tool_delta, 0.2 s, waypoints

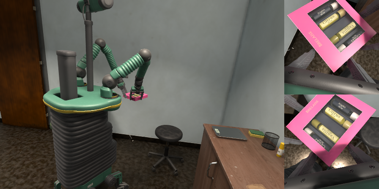R -28 536 1562, -9 91 41, 98 0 22, 95. L -130 535 1647, 43 90 -1, -3 0 -100, 97. Base. Camera 1453, 2 30 95, 100 -6 0

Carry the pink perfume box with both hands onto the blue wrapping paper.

R504496500501501499499 L502504500498501502498 B523618563
